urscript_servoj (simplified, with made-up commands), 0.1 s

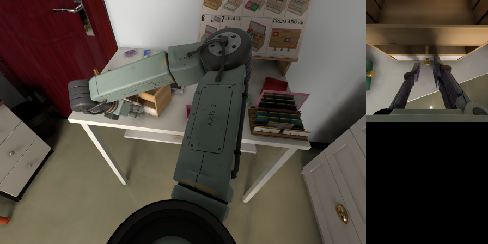R joints 31 108 -103 118 -112 91 124, 735 98 34, 50 -35 -79, -58 -82 0, 30. Torso joints 618. Base. Camera 232 -12 542, 63 -10 -77, -16 -99 0
servoj([0.5482, 1.8919, -1.7912, 2.0682, -1.9470, 1.5827, 2.1610])
rq_move(191)
set_torso([0.618])
set_base([0.000, 0.000, 0.0000])

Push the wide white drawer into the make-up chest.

servoj([0.5433, 1.8998, -1.7792, 2.0806, -1.9340, 1.5956, 2.1723])
set_base([0.000, 0.000, -0.0001])
